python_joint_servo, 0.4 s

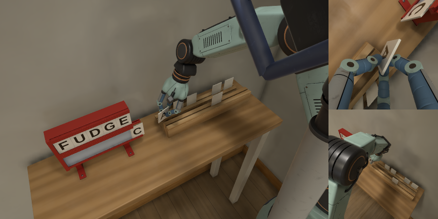R joints -28 21 100 24 47 -17, 417 319 130, -5 38 -93, 89 44 13, 0, tips 0 -10 146, 5 4 146, -6 4 146. Torso joints 283. Base. Camera -154 444 765, 67 -14 -73, -25 -97 -5
arm.servo_j([-0.481, 0.369, 1.739, 0.420, 0.826, -0.288])
arm.gripper.move(0.000)
arm.move_thumb(0.000, -0.010, 0.146)
arm.move_index(0.005, 0.004, 0.146)
arm.move_middle(-0.006, 0.004, 0.146)
torso.move(0.283)
base.move(0.000, 0.000, 0.000)

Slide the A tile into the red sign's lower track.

arm.servo_j([-0.532, 0.485, 1.663, 0.522, 0.848, -0.077])
arm.gripper.move(0.005)
arm.move_thumb(0.000, 0.006, 0.138)
arm.move_index(-0.011, -0.007, 0.133)
arm.move_middle(0.012, -0.007, 0.133)
